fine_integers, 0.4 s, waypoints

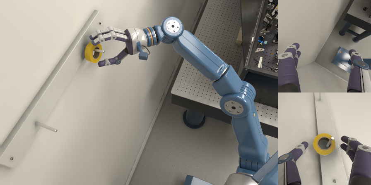R 687 -237 753, 71 70 9, -3 -10 100, 88, tips 0 -53 145, 12 51 147, -12 52 147. L 550 245 477, 28 -54 -80, -89 -45 0, 126, tips 0 75 145, 12 -74 147, -12 -74 147. Camera 351 102 1304, 27 -40 -88, -91 -39 -10
68703,-23703,75275,7496,16632,18510,8794,0,-5346,14516,1151,5138,14670,-1152,5177,14702,54969,24475,47743,22978,-14154,7792,12610,0,7514,14545,1151,-7408,14654,-1152,-7408,14653

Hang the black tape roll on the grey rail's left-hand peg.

63282,-27932,72760,7088,17365,18236,8869,0,-5349,14509,1151,5148,14638,-1152,5216,14699,54883,24420,47795,22980,-14152,7791,12610,0,7514,14545,1152,-7407,14654,-1152,-7408,14654
